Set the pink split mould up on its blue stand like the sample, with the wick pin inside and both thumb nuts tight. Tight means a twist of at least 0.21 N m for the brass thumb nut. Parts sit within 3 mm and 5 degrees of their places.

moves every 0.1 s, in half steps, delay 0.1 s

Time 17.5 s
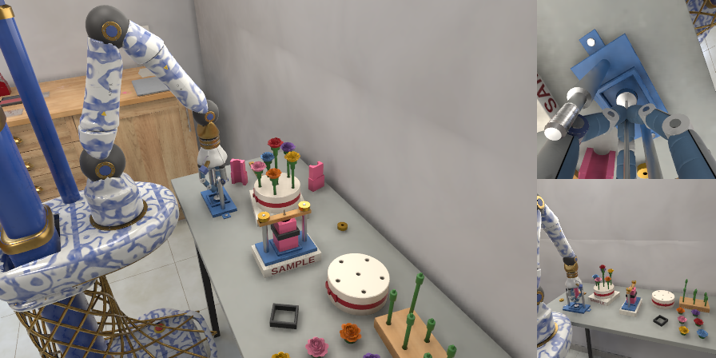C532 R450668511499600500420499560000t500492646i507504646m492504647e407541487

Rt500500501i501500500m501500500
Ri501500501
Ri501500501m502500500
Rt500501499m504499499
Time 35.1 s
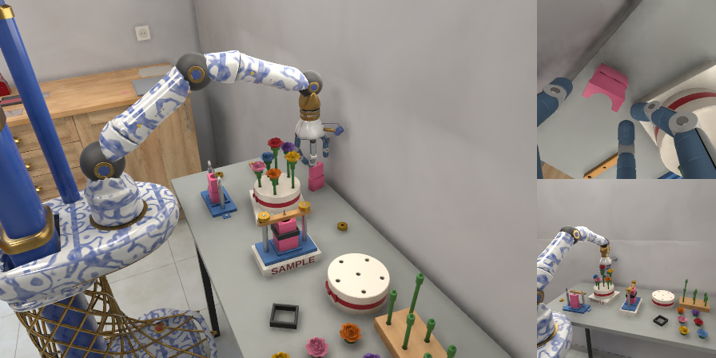C532 R525655523500600500421500438047t500432647i512507646m489506647e449573501

R499518506
R498520503
R500522500500498500500
R502522501
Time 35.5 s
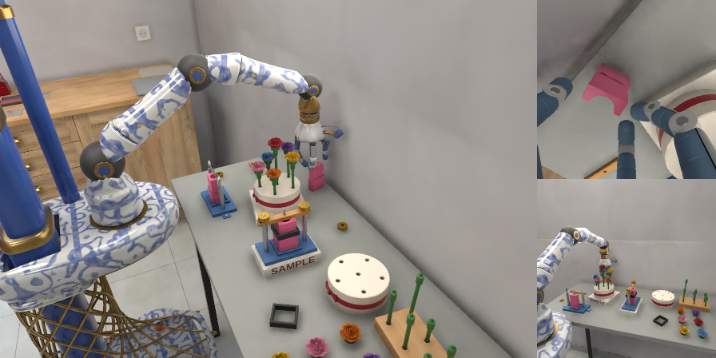C532 R525659524500600500421500438047t500432647i512507646m489506647e450575502

R500520500
R500516500
hold
R500504500
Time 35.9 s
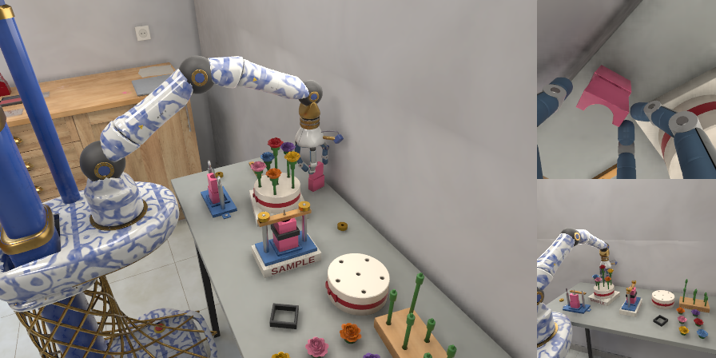C532 R525663524500600500422500437047t500432647i512507646m489506647e451576502

hold
hold
Rt500513500i492495498m508496497
Rt500525501
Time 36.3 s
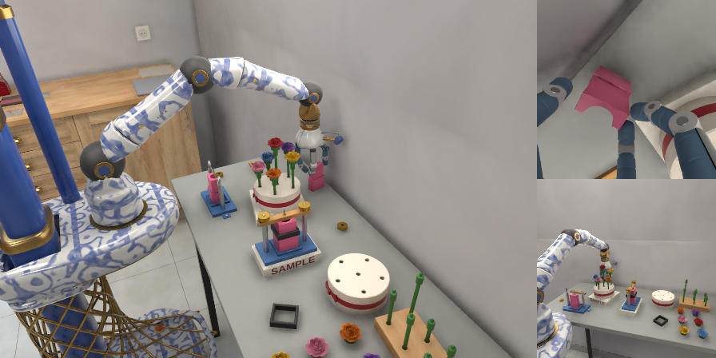C532 R525663524500600500422500438046t500432647i511507646m489506647e451576502

Rt500515504
Rt500509504
Rt500508504i494495496m505495497
Rt500509503i492493493m507494496
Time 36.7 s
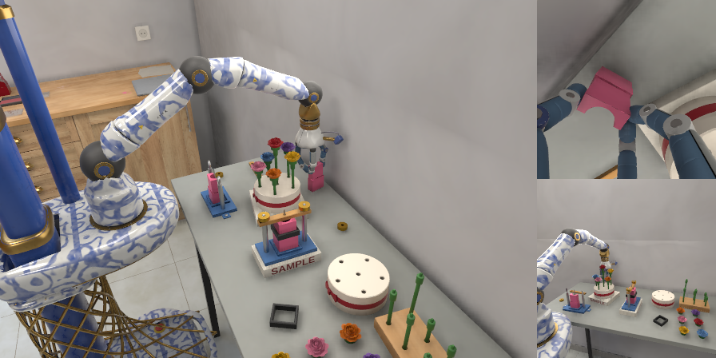C532 R525663524500600500422500438031t500446650i507505646m493505646e451576502

Rt500512502i491491493m509492494
Ri494494495m510490493
Ri496497498m511490492
Ri497498498m511490491
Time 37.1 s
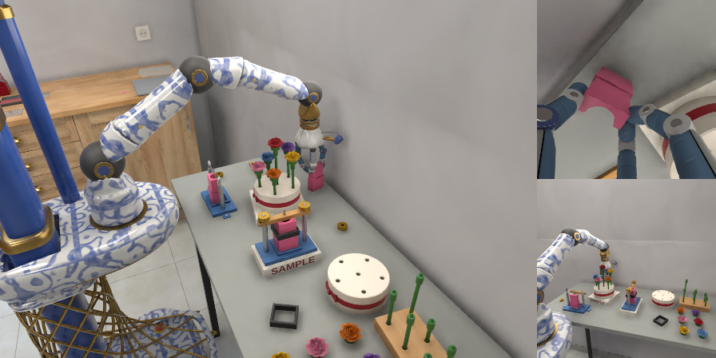C532 R526663524500600500422501438029t500446653i507504645m494504645e451576502

hold
hold
R500488500
R497472501
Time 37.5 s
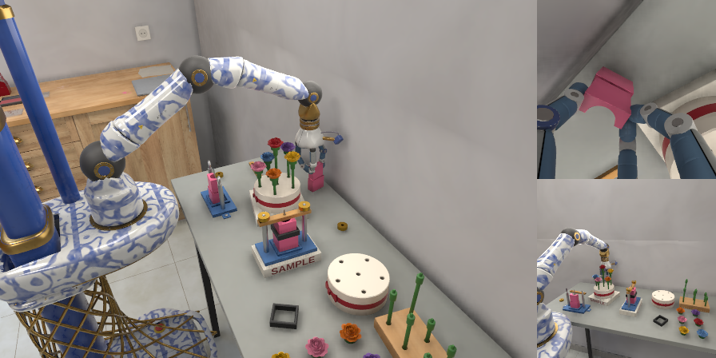C532 R526663524500600501422501438030t500447653i508505646m495504645e451576502

R488452512500492500500
R477438523500482500500
R454432535499468502500e464454495
R431432538499452502500e450440491
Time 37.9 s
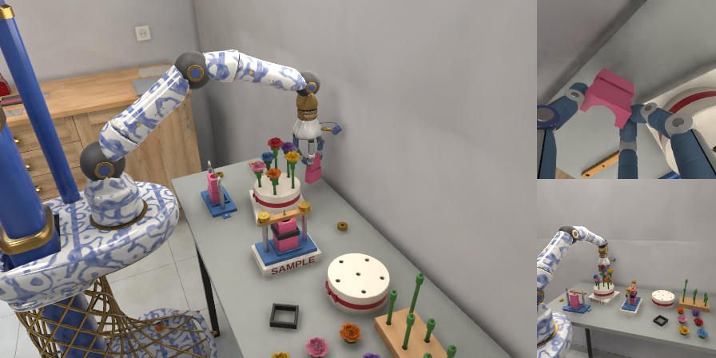C532 R523654526500600501426501433030t500447653i508505646m496505645e448572502

R410438530502440501500
R399448521502434501500
R393460508500434500500
R388468496499434502500
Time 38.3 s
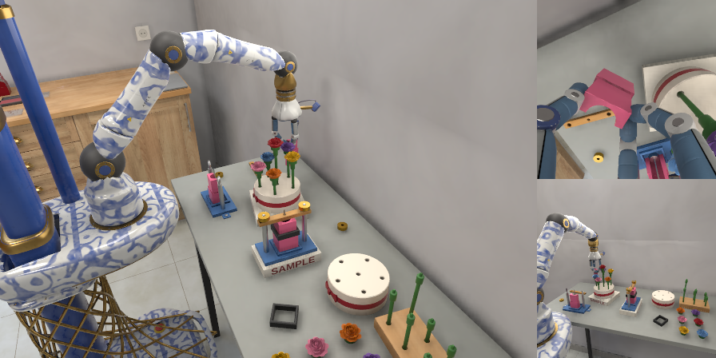C532 R506642533500600501458501409030t500447653i508505646m496505645e434557499

R387476479501438503500
R391484463501444503500
R396496448501452503500
R402506437501458503500
